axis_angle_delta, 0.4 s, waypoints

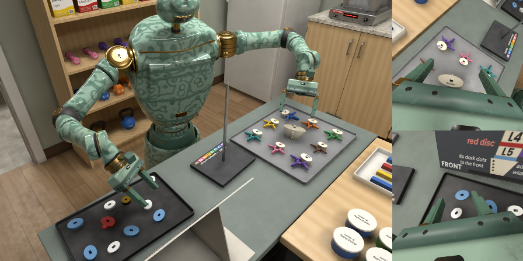R 659 -296 837, 46 50 -73, 74 -67 1, 63. L 539 344 897, 48 -48 -74, -72 -69 -2, 107. Base. Camera 1271 -403 1503, -75 32 -58, 40 92 -1

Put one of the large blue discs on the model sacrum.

right position: 0.0 0.0 0.0
left position: -1.9 2.9 -2.2; rotation: -0.02 0.02 -1.00 2.1
base: 0.0 0.0 0.0
